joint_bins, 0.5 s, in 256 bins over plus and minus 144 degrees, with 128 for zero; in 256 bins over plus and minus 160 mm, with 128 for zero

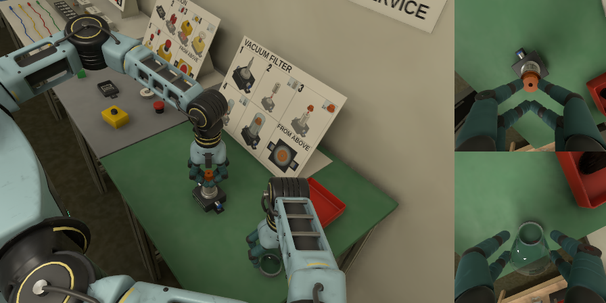R joints 100 60 -117 110 -91 72 -95, 443 -266 61, 0 0 -100, 80 -59 0, 61, tips 18 -39 131, 19 38 131, -19 39 131, -19 -39 131. L joints 100 9 -107 87 -78 75 36, 449 -29 112, 0 0 -100, 78 -62 0, 17, tips 18 17 131, 19 -16 130, -19 -5 127, -19 6 127. Torso joints 725. Base. Camera 105 -465 762, 48 52 -71, 75 -66 2

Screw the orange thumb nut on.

128 128 128 128 128 128 128 139 128 128 128 128 128 128 128 128 128 128 128 128 127 131 129 131 126 129 75 5 128 128 128 128 128 128 128 128 128 128 128 128 129 128 128 128
